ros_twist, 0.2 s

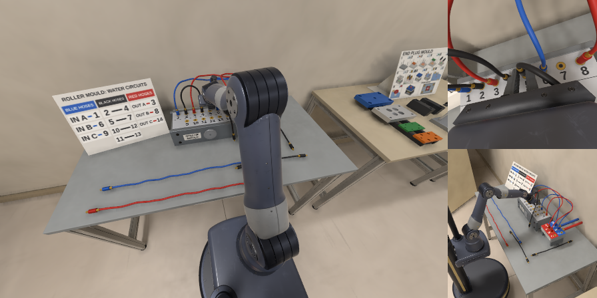R 714 76 959, 71 1 -71, 1 -100 0, 15. Base. Head -11 50. Camera 17 139 1425, 62 -13 -77, -20 -98 0

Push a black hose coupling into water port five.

twist: {linear: {x: 0.007, y: -0.003, z: -0.025}, angular: {x: 0.00, y: 0.00, z: 0.00}}
gripper: {position: 0.000}
cmd_vel: {linear: {x: 0.000, y: 0.000}, angular: {z: 0.00}}
head: {pan: 0.00, tilt: 0.00}
